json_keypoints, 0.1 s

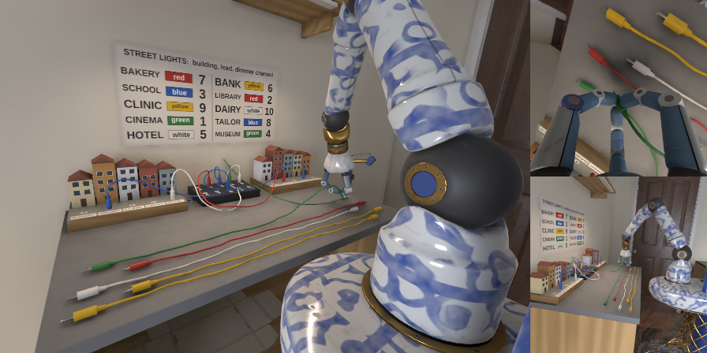R 435 -289 41, 1 -30 -95, -2 95 -30, 8, tips 0 -12 140, 12 4 132, -11 3 132. Base. Camera -44 341 279, 80 -55 -25, -56 -83 4
{"arm": {"points": [433.9, -253.7, 155.2, 435.5, -303.0, 44.9, 434.9, -276.0, 36.4], "thumb": [0.0, -12.1, 139.6], "index": [12.2, 4.2, 131.7], "middle": [-11.0, 3.2, 132.4]}, "base": [0.0, 0.0, 0.000]}

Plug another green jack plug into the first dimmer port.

{"arm": {"points": [433.9, -253.8, 155.3, 435.5, -299.1, 43.7, 435.1, -280.0, 37.7], "thumb": [0.0, -6.6, 137.2], "index": [-2.9, -1.0, 121.5], "middle": [5.9, -2.1, 120.2]}}
